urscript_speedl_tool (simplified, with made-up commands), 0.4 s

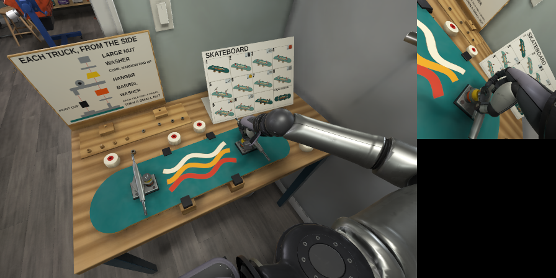R 126 514 411, 1 100 5, -42 -4 91, 11, tips 14 22 91, 14 55 92, 5 37 57, -8 35 51. Base. Head -25 52. Camera 635, 0 79 62, 100 0 0

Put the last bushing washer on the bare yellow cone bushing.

speedl(in_tool([0.001, 0.000, 0.011, -0.04, 0.03, 0.00]), a=5)
rq_move(228)
set_thumb([0.000, 0.000, 0.000])
set_index([0.000, 0.000, 0.000])
set_middle([0.000, 0.000, 0.000])
set_ring([0.000, 0.000, 0.000])
set_base([0.000, 0.000, 0.000])
set_head([0.00, 0.00])
